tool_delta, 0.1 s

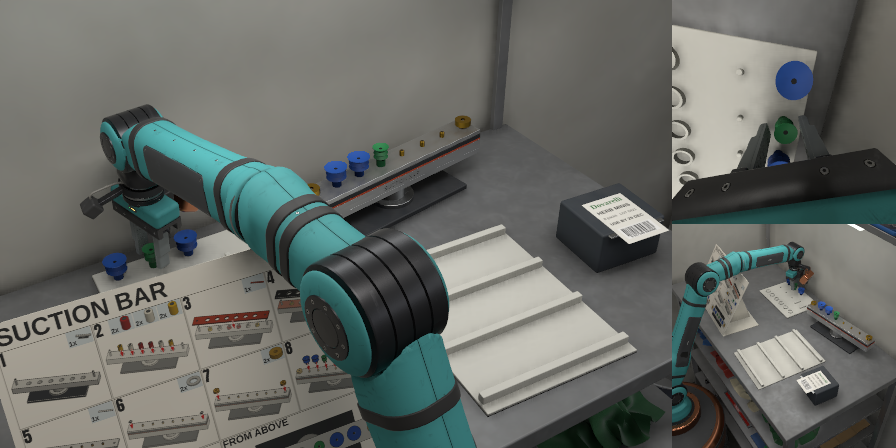R -336 815 1063, -8 99 7, -76 -10 64, 40. Base. Camera 849, -3 59 81, 100 4 0

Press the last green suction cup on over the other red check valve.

R500500500500500500460 B500500500
